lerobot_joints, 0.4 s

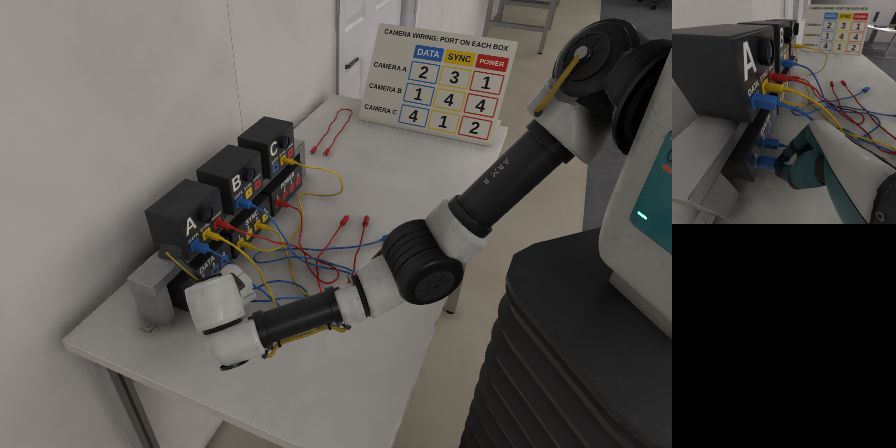R joints 32 6 47 -43 -86 153, 525 -442 33, 39 -41 -82, -74 -67 -1, 0, tips 13 40 125, 16 54 126, 6 45 63, -10 43 56, -22 42 51. Torso joints 452. Base. Camera 511 247 722, -25 -75 -62, -95 32 1
{"j1.pos": 31.6, "j2.pos": 5.8, "j3.pos": 46.7, "j4.pos": -42.9, "j5.pos": -86.5, "j6.pos": 152.9, "grip.pos": 0, "thumb_x.pos": 12.8, "thumb_y.pos": 40.0, "thumb_z.pos": 124.6, "index_x.pos": 16.0, "index_y.pos": 54.5, "index_z.pos": 126.4, "middle_x.pos": 6.5, "middle_y.pos": 45.2, "middle_z.pos": 62.7, "ring_x.pos": -9.9, "ring_y.pos": 42.5, "ring_z.pos": 55.8, "little_x.pos": -21.8, "little_y.pos": 41.6, "little_z.pos": 51.2, "t1.pos": 451.9, "forward.pos": 0.0, "left.pos": 0.0, "turn_left.pos": 0.0}

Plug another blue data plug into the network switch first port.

{"j1.pos": 33.1, "j2.pos": 6.1, "j3.pos": 44.1, "j4.pos": -42.9, "j5.pos": -85.3, "j6.pos": 153.4, "grip.pos": 0, "thumb_x.pos": 20.8, "thumb_y.pos": 81.0, "thumb_z.pos": 100.6, "index_x.pos": 26.0, "index_y.pos": 11.5, "index_z.pos": 99.4, "middle_x.pos": 6.5, "middle_y.pos": 45.2, "middle_z.pos": 62.4, "ring_x.pos": -10.1, "ring_y.pos": 42.4, "ring_z.pos": 55.8, "little_x.pos": -21.4, "little_y.pos": 41.6, "little_z.pos": 51.2, "t1.pos": 452.0, "forward.pos": 0.0, "left.pos": -0.1, "turn_left.pos": 0.0}
